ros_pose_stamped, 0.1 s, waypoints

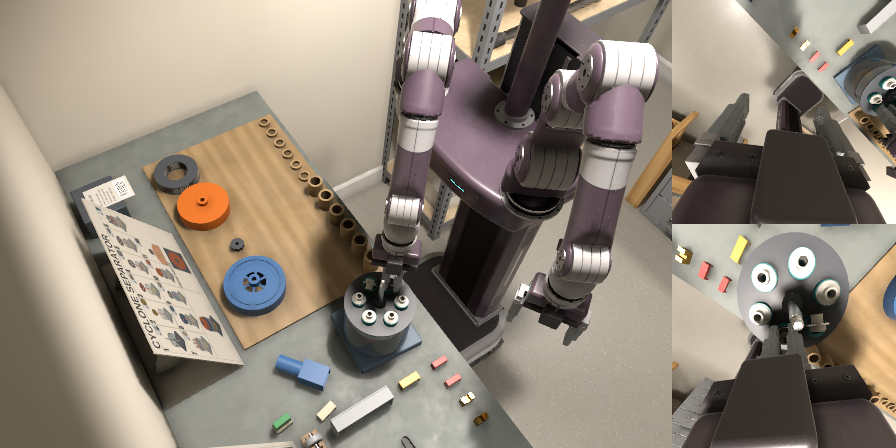R 360 142 180, 12 13 -98, 73 -68 0, 13. L 234 411 320, 0 1 -100, 53 -85 0, 94. Base. Camera 805 601 1313, -31 -47 -82, -85 53 1
right_pose: {position: {x: 0.3596, y: 0.1415, z: 0.1797}, orientation: {x: -0.913, y: -0.398, z: -0.082, w: 0.037}}
right_gripper: {position: 0.0134}
left_pose: {position: {x: 0.2337, y: 0.4114, z: 0.3202}, orientation: {x: -0.961, y: -0.275, z: -0.002, w: 0.002}}
left_gripper: {position: 0.0940}
base: {forward: 0.0000, left: 0.0000, turn_left: 0.000}

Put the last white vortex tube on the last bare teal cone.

right_pose: {position: {x: 0.3594, y: 0.1414, z: 0.1798}, orientation: {x: -0.913, y: -0.398, z: -0.082, w: 0.037}}
right_gripper: {position: 0.0000}
left_pose: {position: {x: 0.2338, y: 0.4113, z: 0.3202}, orientation: {x: -0.962, y: -0.272, z: -0.005, w: 0.001}}
base: {forward: 0.0001, left: 0.0005, turn_left: 0.000}
